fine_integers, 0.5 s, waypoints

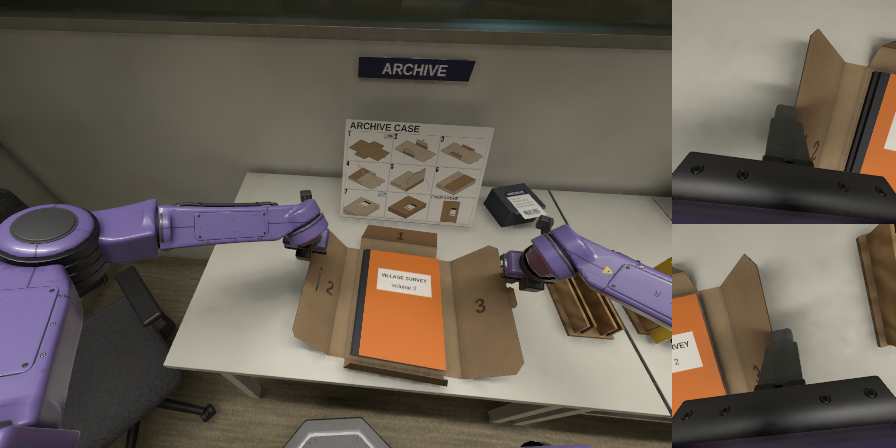R 441 -422 123, 31 -16 -94, -24 -97 8, 0. L 543 47 114, 35 2 -94, -18 -98 -8, 0. Base. Head -2 50. Camera 125 -3 716, 64 -3 -77, -4 -100 0
44084,-42194,12294,29581,-3479,4974,0,54290,4650,11450,-30283,2924,-5492,0,0,0,0,-424,8791

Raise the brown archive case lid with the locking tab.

47015,-29109,13215,30330,-3514,5307,18,52926,-1597,13141,-31719,2780,-5506,14,-1,-1,0,-424,8784
